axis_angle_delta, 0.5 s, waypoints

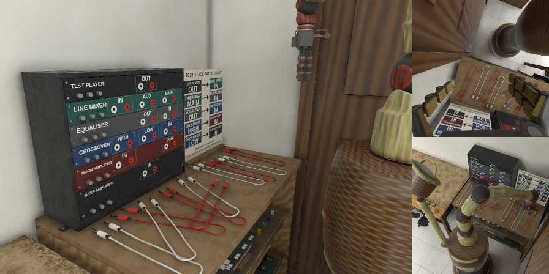R 232 -468 385, 0 0 -100, 0 100 0, 132. Base. Camera 396 724 461, 18 -95 -27, -98 -18 0

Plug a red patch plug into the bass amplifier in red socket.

position: -0.1 0.0 -12.1
base: 0.0 0.0 0.0
